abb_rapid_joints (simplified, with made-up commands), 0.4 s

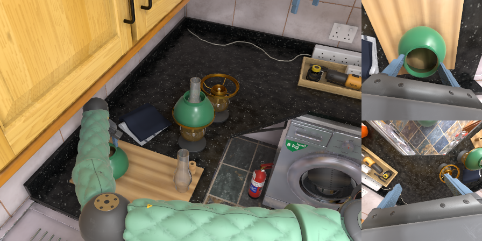R joints 140 48 -114 102 -56 98 -131, 689 -273 553, 0 0 -100, 0 100 0, 110. L joints 98 56 -110 81 -84 77 -146, 874 504 102, 0 0 -100, -17 99 0, 86. Torso joints 715. Base. Camera 53 752 1027, 58 -43 -69, -59 -81 1
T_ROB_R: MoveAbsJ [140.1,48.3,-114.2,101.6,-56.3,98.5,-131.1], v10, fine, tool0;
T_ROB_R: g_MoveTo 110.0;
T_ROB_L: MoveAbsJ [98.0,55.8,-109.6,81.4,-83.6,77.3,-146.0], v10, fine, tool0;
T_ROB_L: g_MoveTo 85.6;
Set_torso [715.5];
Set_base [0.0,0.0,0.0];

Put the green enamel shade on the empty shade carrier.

T_ROB_R: MoveAbsJ [140.2,48.4,-114.1,101.7,-56.3,98.5,-131.0], v10, fine, tool0;
T_ROB_L: MoveAbsJ [99.9,58.6,-109.0,85.7,-84.1,79.3,-144.5], v100, fine, tool0;
T_ROB_L: g_MoveTo 79.6;
Set_base [-0.2,-0.1,0.0];
